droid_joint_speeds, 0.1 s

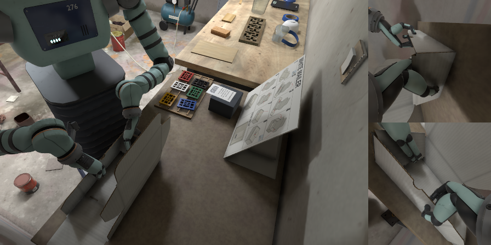R joints 22 30 -27 112 65 -102 45, 419 -152 41, -16 -7 -98, 86 48 -17, 0, tips 15 28 90, 17 40 90, 6 38 53. L joints 24 22 -52 113 20 -76 11, 421 22 35, 57 25 -79, -41 91 -1, 45, tips 13 -24 104, 15 -85 104, 3 -79 105. Torso joints 324. Base. Camera 819 -175 665, -47 47 -75, 66 75 6

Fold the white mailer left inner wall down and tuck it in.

[0.00, 0.00, 0.00, 0.00, 0.00, 0.00, 0.00, 1.00, 0.000, 0.000, 0.000, 0.000, 0.000, 0.000, 0.000, 0.000, 0.000, -0.01, -0.01, -0.03, -0.08, -0.07, 0.09, 0.00, 0.18, -0.005, 0.115, 0.005, 0.008, -0.034, -0.002, 0.004, -0.065, -0.001, 0.000, 0.000, 0.000, 0.00]
